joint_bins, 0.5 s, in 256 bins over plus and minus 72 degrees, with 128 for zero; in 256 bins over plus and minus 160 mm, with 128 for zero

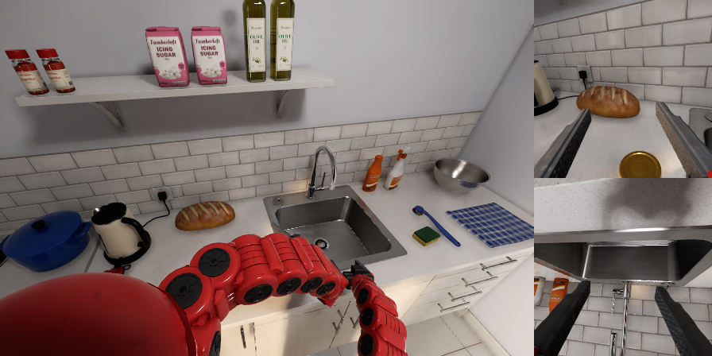R joints -3 6 -12 24 4 -20 -32, 703 54 1019, 72 43 -54, -51 86 0, 80. L joints 28 30 -33 -16 -69 -32 -27, 623 346 1092, 32 95 -7, 95 -32 0, 80. Torso joints 852. Camera 160 46 1736, 69 43 -58, 53 -85 0

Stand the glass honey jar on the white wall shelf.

128 128 128 128 128 128 128 255 126 121 133 126 100 128 143 255 127
